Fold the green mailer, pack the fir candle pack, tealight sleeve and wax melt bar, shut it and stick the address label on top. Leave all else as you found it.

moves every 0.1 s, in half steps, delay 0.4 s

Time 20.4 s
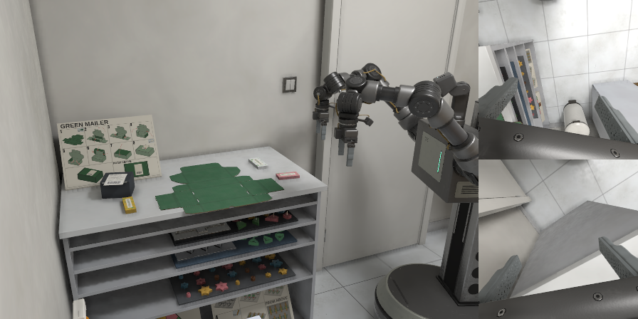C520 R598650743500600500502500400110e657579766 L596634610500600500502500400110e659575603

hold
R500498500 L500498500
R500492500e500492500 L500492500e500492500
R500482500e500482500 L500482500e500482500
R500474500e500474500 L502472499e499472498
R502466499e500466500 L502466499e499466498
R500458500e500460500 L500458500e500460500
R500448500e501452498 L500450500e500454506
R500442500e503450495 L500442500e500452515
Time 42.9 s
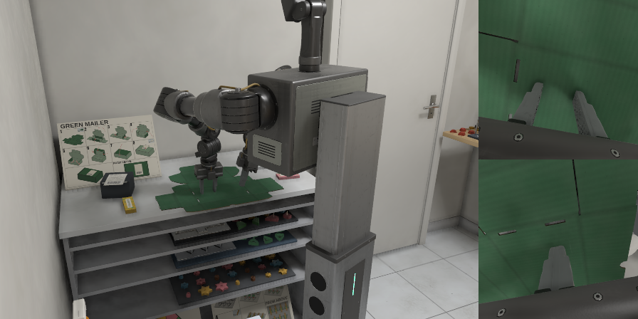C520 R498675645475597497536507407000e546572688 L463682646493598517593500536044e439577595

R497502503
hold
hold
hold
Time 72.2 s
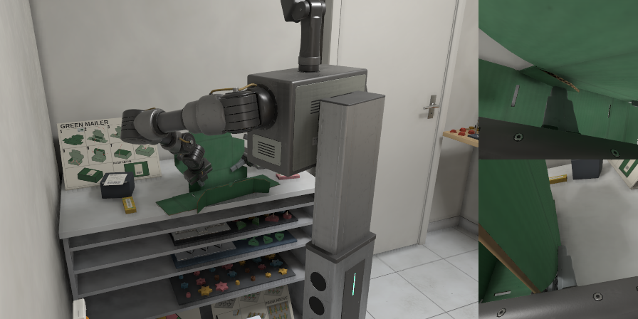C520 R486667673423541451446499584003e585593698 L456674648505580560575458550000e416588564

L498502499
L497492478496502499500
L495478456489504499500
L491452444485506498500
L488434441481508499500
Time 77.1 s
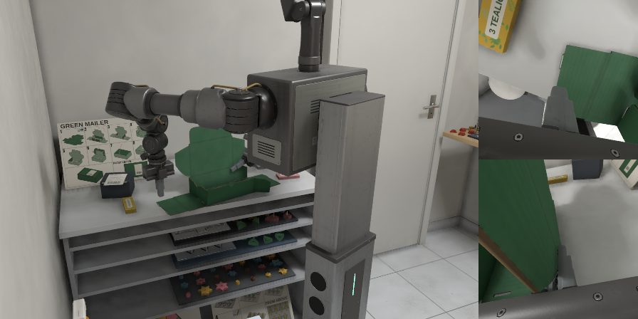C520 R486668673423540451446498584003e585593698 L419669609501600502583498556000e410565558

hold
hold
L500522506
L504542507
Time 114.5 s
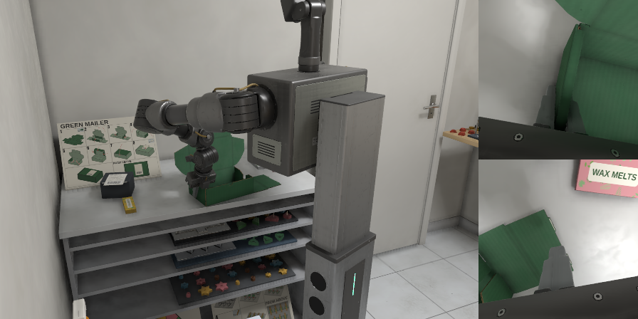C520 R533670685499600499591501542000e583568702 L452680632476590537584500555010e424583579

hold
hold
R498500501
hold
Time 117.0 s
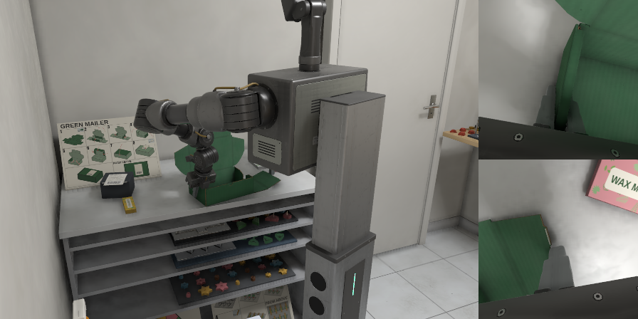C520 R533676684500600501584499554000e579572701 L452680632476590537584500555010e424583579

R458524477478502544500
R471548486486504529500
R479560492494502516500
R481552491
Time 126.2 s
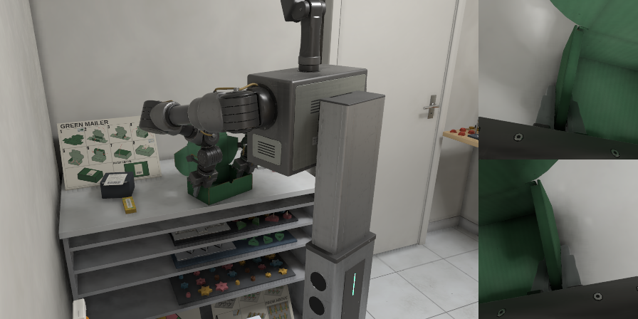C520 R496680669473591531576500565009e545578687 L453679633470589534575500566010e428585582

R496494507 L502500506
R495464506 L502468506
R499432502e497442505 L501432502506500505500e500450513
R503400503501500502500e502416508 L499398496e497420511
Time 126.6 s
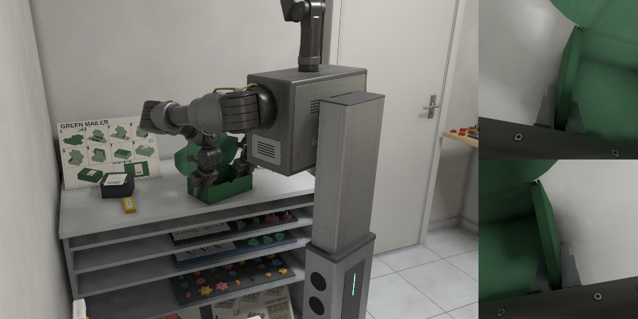C520 R496680669473591531576500565009e545579687 L453679633470589534575500566010e428585583

R511392509500500500540 L498390480499504502500e493390511
R530414537498504499540 L489416445482520497500e472396477
R548452569495508497538 L481452410464536490500
R561490597493512496500 L475480384456546486500
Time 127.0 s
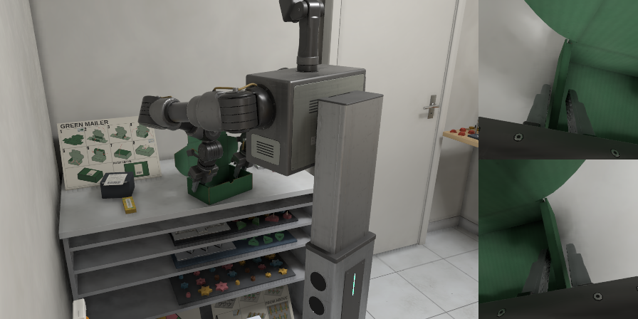C520 R495671670473591532576500565024e544573688 L453671634469588536576500565024e427581584

R560508603490514495500 L473490377457548484500
R555520607490516495500 L474496374461546481500
R549524606490516495500e578512524 L477498375463544480500
R542528611490518495500e557512516 L481500389469540480500
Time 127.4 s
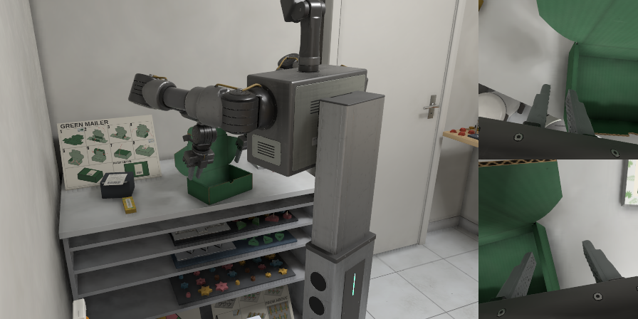C520 R502657679474591531578501563074e553559692 L451656622477593528585506552024e422562579

R532526613489518493500 L483500411476532484500
R525524616489520493500 L489502445486518490500
R522520614489522491500
R518516601489522493500 L501500496498502499500
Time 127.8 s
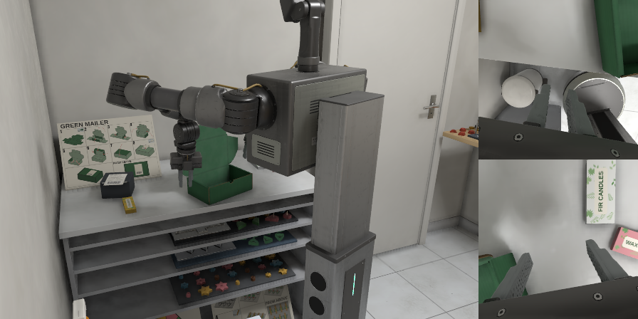C520 R512660700481594527584502554077e572561700 L446655598493599508597505523024e411558560

R512512582492518494500
R508508546 L500500500
R503502518
hold
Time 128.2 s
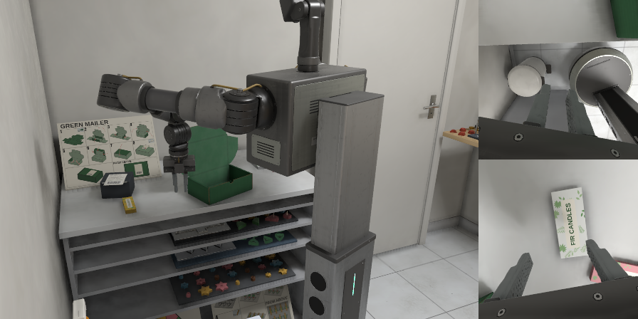C520 R517665722489597522591501542077e576564701 L444655589500600501599500512024e407558550

hold
hold
hold
hold
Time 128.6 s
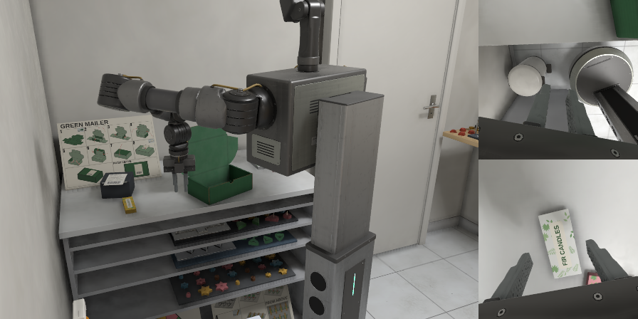C520 R519666730492598519593500536077e574566700 L444655589500600500599500511024e407557550

R502500499 L501498498
hold
hold
L502500499
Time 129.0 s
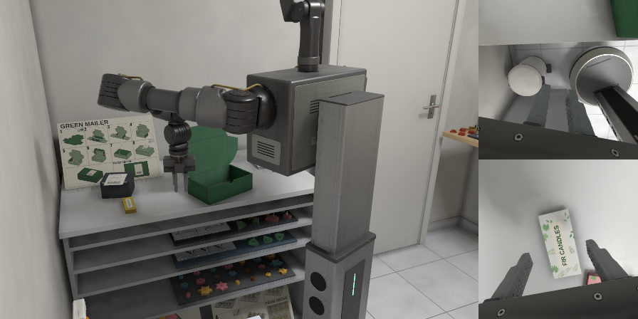C520 R519666730492598520593500536077e574566700 L444655589500600500599500511024e407557550

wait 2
R499522498
R501546498
R501566498
R500568500
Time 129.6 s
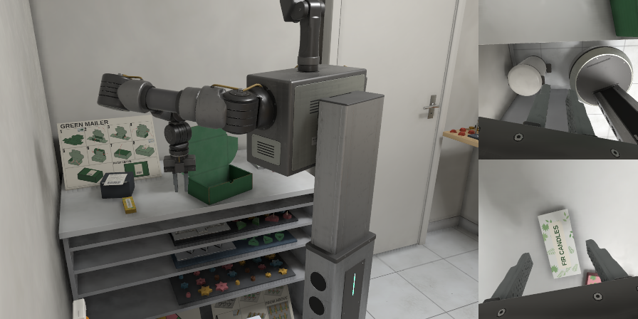C520 R519666730492598520593500536077e574566700 L444655589500600500599500511024e407557550

R500556500
R500538500
R499516498
R499504498500498500500
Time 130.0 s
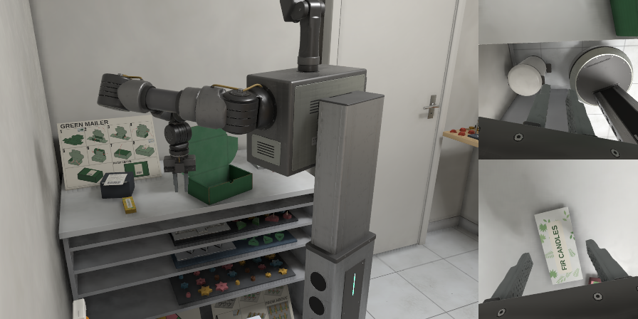C520 R519673730492598520593500536077e572571700 L444655589500600500599500511024e407557550

hold
R500500500500500500473
hold
hold
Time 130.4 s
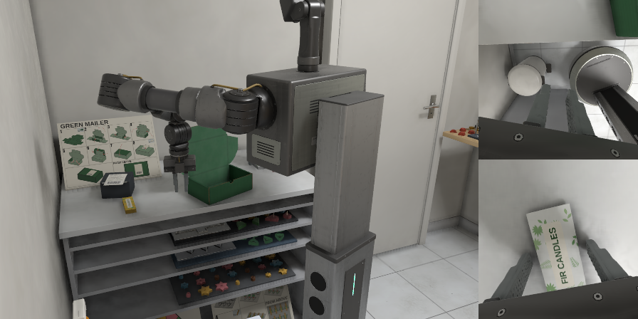C520 R519682730492598520593500536077e571577699 L444655589500600500599500511024e407557550

hold
hold
hold
hold
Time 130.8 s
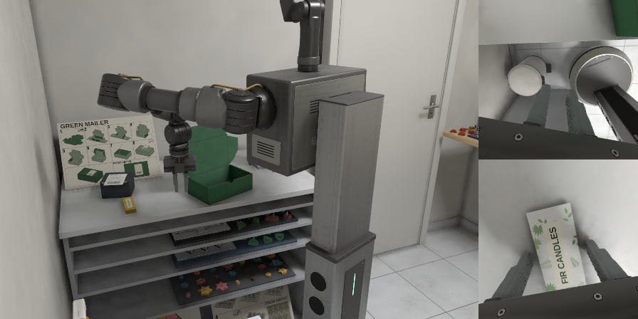C520 R519682730492598520593500537068e571577699 L444655589500600500599500511024e407557550

R500500500500500500495
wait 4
R500474494 L472506511502496501539
R499448482500498500500 L442510524505492503500e494502479
R493434450500494500500 L413516537509488502500e490506467
R491442415498488499500 L400518543511488503500
R489448395498484499500 L390522544511486503500
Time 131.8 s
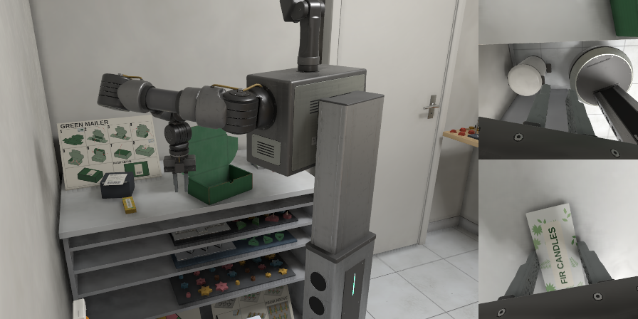C520 R519682730492598520593500536054e571577699 L444655589500600500599500511024e407557550

R490450392498484501500 L387522547512486505500
R496452390500486500500 L385522549512486505500
R500454389498486499500 L388522551512486505500
R500456389498488499500 L389522548513486502500e503520510
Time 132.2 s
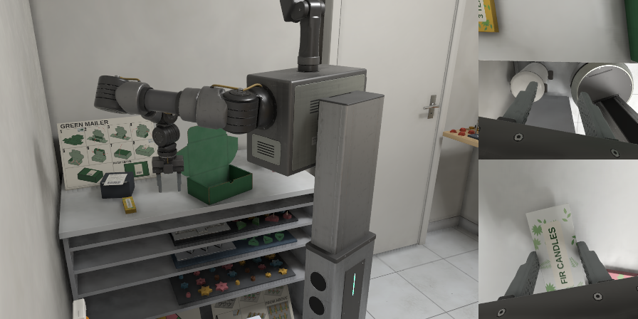C520 R518671721492598519592500540054e574569700 L430658595499600505598501518063e406559545

R497458388498488499500 L389520548513486502500
R487464387500488500500 L402518542511488503500
R473472389499486498500e428474476 L423516534509490503500
R449484401500488500500 L454510520
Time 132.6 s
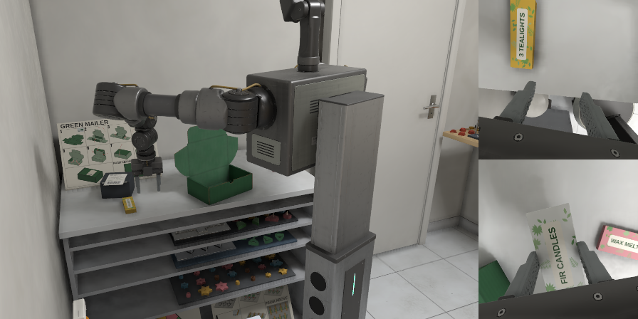C520 R517662700489598518587500549054e575563700 L408662604496599511596501527063e405563544

R429496411500488500500
R412506422500488500500
R406512432500490500500
R415512446500492500500
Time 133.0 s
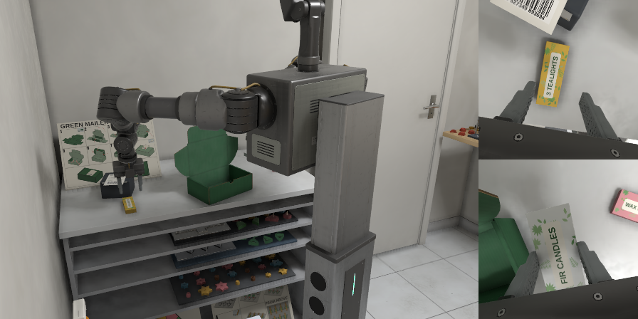C520 R514655679488598517583500556054e566558698 L389666613494598518594500535063e406567548

R431508458501492502500
R460506477
R484502490 L502498501
L502498501
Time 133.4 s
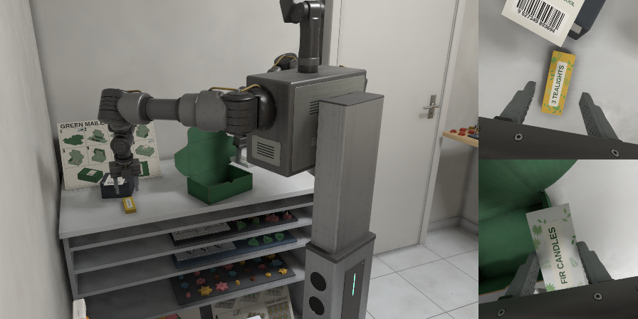C520 R499655663487598516578500562054e546559689 L387666614493598519593500536063e407568548

hold
hold
hold
hold
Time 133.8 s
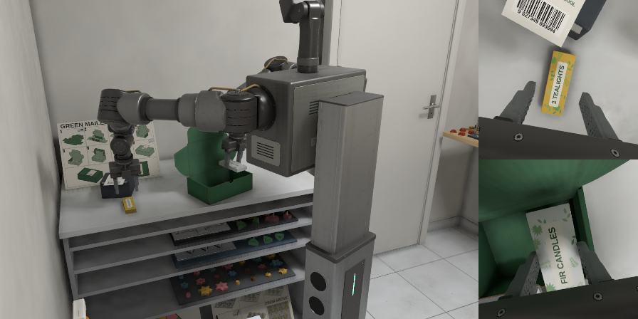C520 R489656658486598516576500565054e538561683 L387666614493598519593500536063e407568548

R499498498
hold
hold
hold
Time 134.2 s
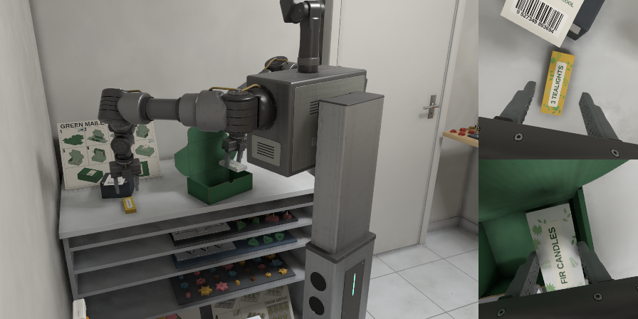C520 R489656658486598516576500565054e538561683 L387666614493598519593500536063e407568549

R495520504e495508497
R492542507500502500500
R494572506
R497590503
R500590500
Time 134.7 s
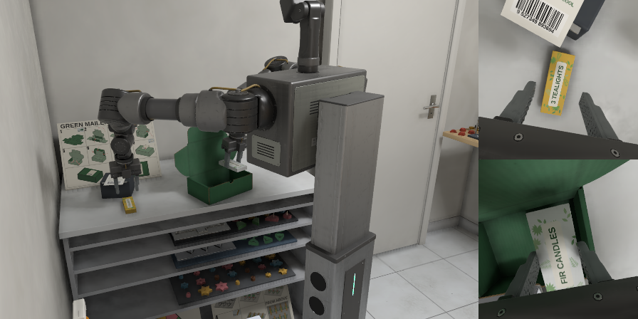C520 R489656657486598516576500565054e538560683 L387666614493598519593500536063e407568549

R499574498
R502552499
R502532499500500500510
R502514499500500500506
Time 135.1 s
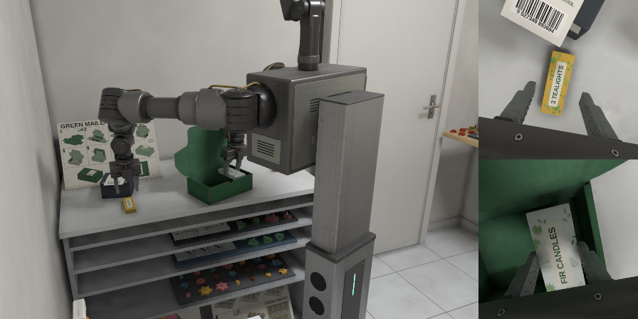C520 R488668658487598516576500564054e536569682 L387666614493598519593500536063e407568549

R500506500
R500500500
hold
hold
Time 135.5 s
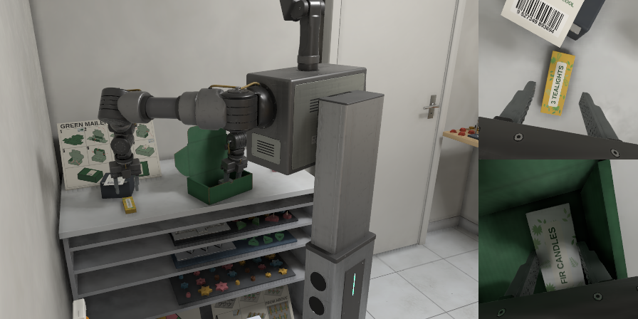C520 R488680658486598516577500564054e536578681 L387666614493598519593500536063e407568549

hold
R502474499
R502444499
R505412494e501428510
R514400490500500500464
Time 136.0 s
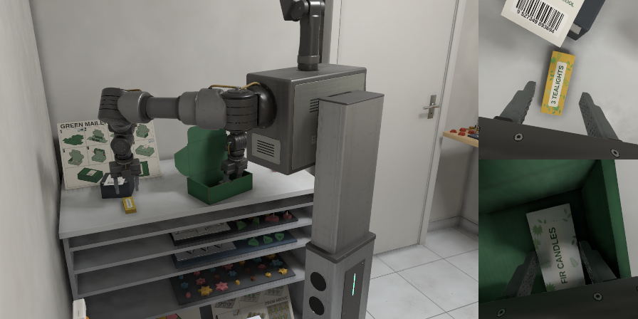C520 R488681658486598516576500564060e536579680 L387666614493598519593500536063e407568549

R532404495499494498500
R551422503498488494500
R579454518497478490500
R599480529494470487500
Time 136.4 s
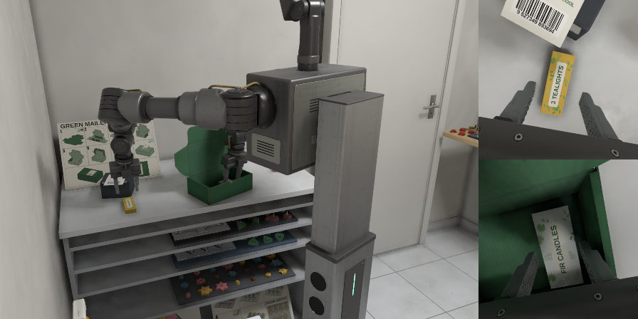C520 R488672658486598516576500564060e536572682 L387666614493598519593500536063e407568549

R610496533493462485500
R610498533492458486500
R612498533492452486500e603488544
R610496531489448485500e603488536
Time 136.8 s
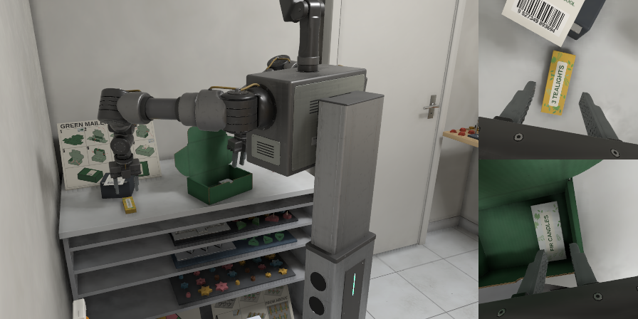C520 R497656658487598514571499570025e543559687 L387666614493598519593500536063e407568549

R594496526490452486500e590490527
R573498522491462490500e572494518
R541498513494476494500
R518500505
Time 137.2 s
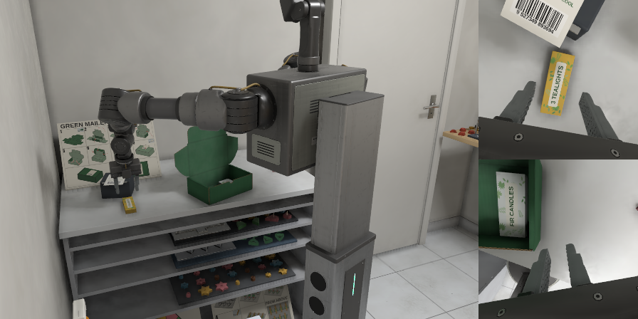C520 R516655664493599508553497585024e562557696 L387666614493598519593500536063e407568549

hold
hold
hold
L502522499
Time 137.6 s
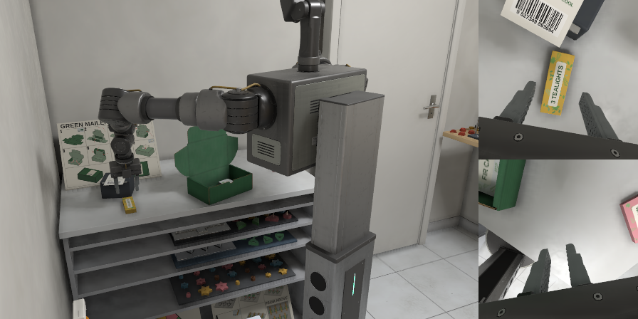C520 R533655669499600500524500597024e576555700 L387666614493598519593500536063e407568549

L502546501500498500500
L502566499
L498568501
L499556498
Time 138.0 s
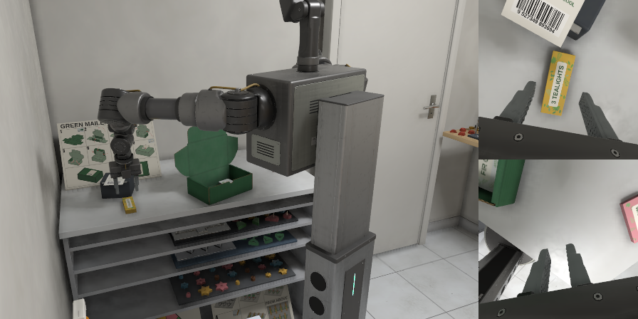C520 R534655669500600500523500597024e576555700 L387666614493598519593500536063e407568549

L502536499
R502500499 L502514499
hold
L500500500
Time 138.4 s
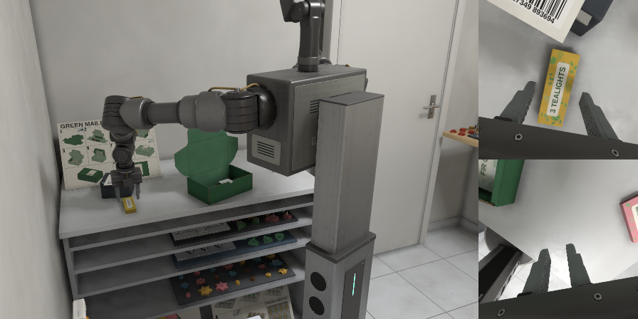C520 R534655669500600500523500597024e576555700 L387677614493598519593500536063e408575551

L500500500500500500473
hold
hold
hold
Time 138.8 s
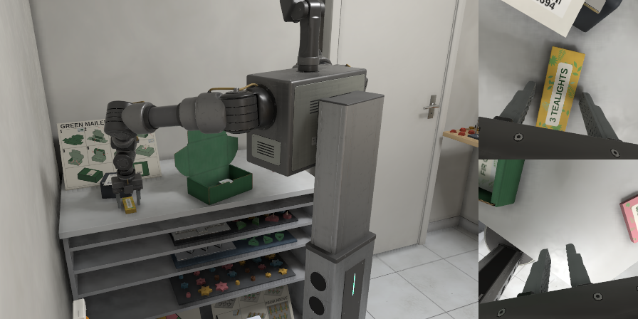C520 R534655669500600500523500597024e576555700 L387681614493598519593500536063e409579552

hold
hold
L500500500500500500495
hold
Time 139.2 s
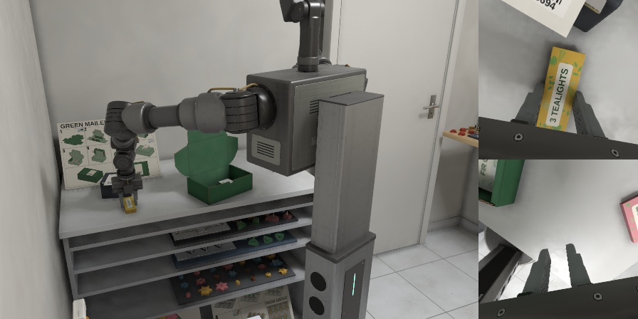C520 R534655669500600500523500597024e576555700 L387682614493598519593500537041e409579552

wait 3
R507506523501496504540 L508472498
R517512549500492508540 L521446494500498500500
R528520577501488510540 L554432484501494502500
R534524592500484513540 L591440475500490500500e485456457
R535528600500482515500 L612448476500488500500e490464467
R535526600503482516500 L614454482499488498500e495468491
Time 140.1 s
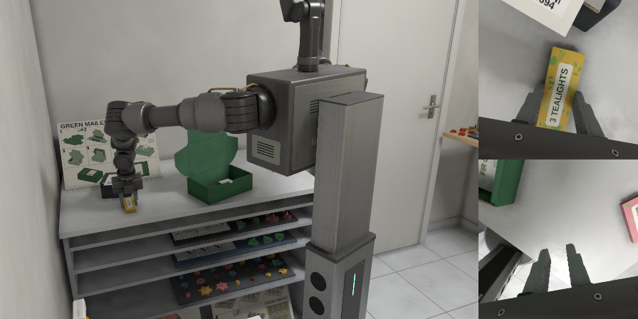C520 R534655670499600500522500597024e578556700 L387681614493598519593500536040e408578552

R533528601503482516500 L615458492499488498500
R532528599503484516500e573522492 L615462501499488498500
R527520590504486513500 L620458516499488498500
R523518570503488511500 L621464526498488499500
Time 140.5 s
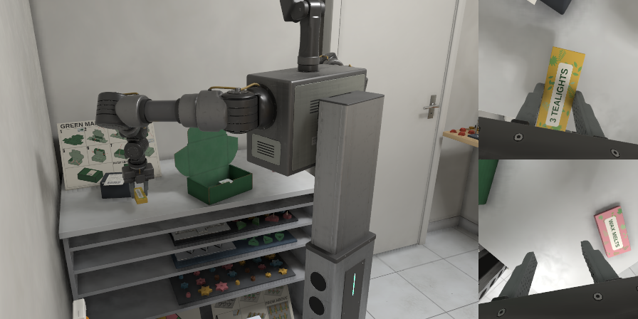C520 R539659687492600499512502599064e596559702 L402668610491598519591500542040e405569544

R514512540 L617470535498488501500
L612472545500490500500
L611478554500490500500
L608482561500490500500e568486613
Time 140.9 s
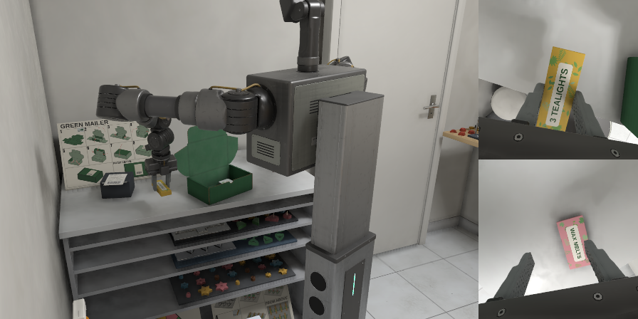C520 R546664706482598499501501600072e610563701 L424660610490598519587499549040e407564549

L604488569500490500500e581486615
L600494576500490500500e593474612
R501500502 L594502582500490500500e593484599
L586508585500492500500e594500589
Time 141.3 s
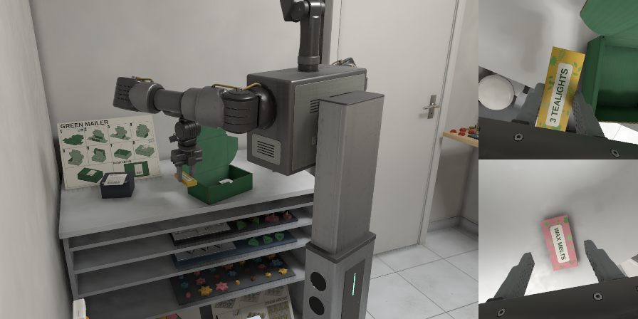C520 R547666711479598499498500600072e613564701 L447655618488598518583500555040e415562568

L572514578500492500500e579516568
L553516565502494499500e566518551
L531512539
R499498498
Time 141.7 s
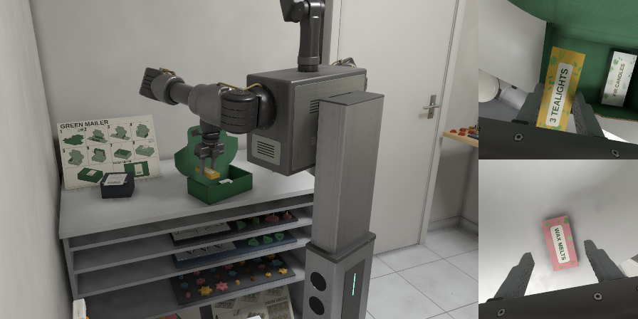C520 R547666711479598500498500600072e613564701 L466653632487598516579500561040e432558590

hold
hold
hold
hold
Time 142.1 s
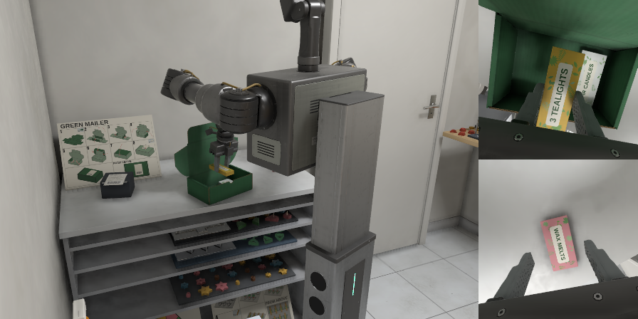C520 R547666711479598500498500600072e613564701 L478656645486598516576500564040e446561601

hold
R502500499
hold
hold
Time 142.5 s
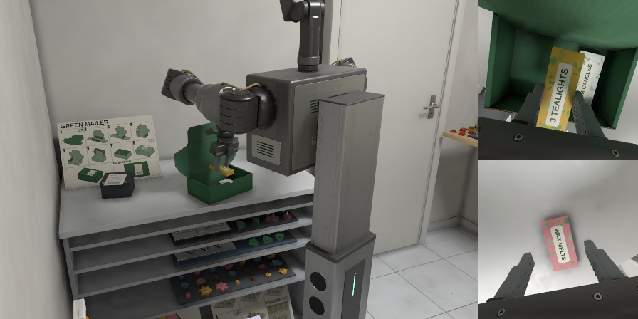C520 R547666711479598500498500600072e613564701 L478656645487598516577500564040e446561601

hold
L490514514500498500500
L481532527500496500500
L482566524500496500500
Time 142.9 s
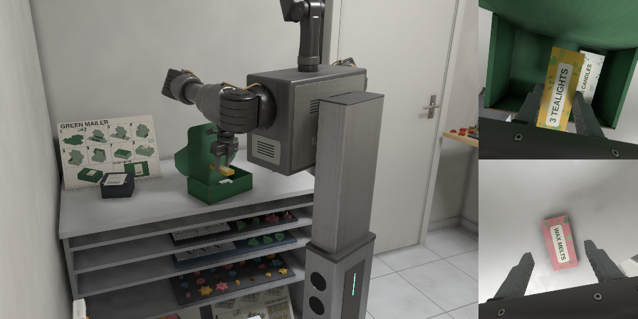C520 R548666711479598500498500600072e613564701 L478656645487598516577500564040e446561601

L490588514
L497596503
L500582500
L501560498
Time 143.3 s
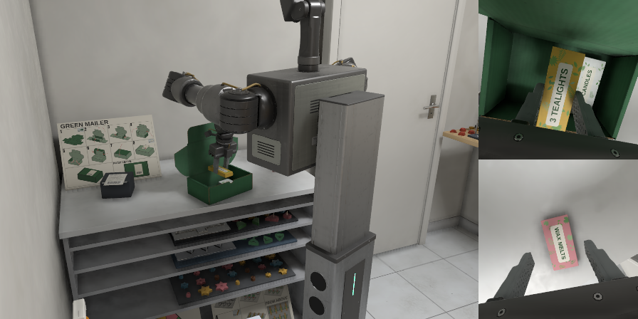C520 R548666711479598500498500600072e613564701 L476660649486598516576500565040e446563601

L501536498500500500510
L499516498500500500506
hold
hold
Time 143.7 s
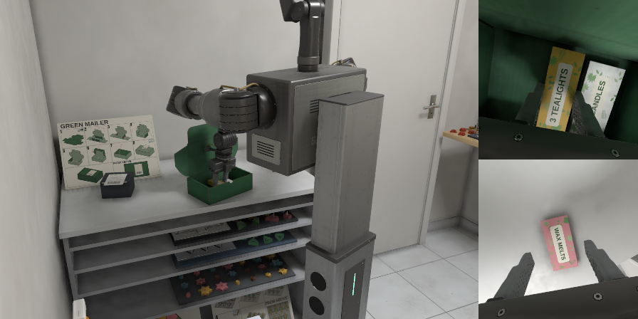C520 R548666711479598500498500600072e613564701 L475678650486598515575500566040e449576602

L502500499
hold
hold
hold
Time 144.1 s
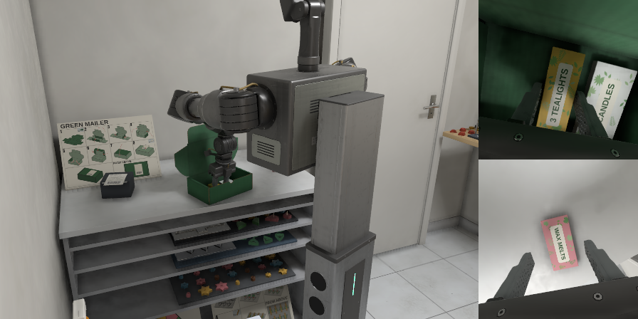C520 R548666711479598500498500600072e613564701 L475681649486598516575500566046e449580602

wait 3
L499498498
hold
hold
L500500500
hold
L500496500
L501470498
L503436497
L506402492e485424498
L507392483500500500478e482416497
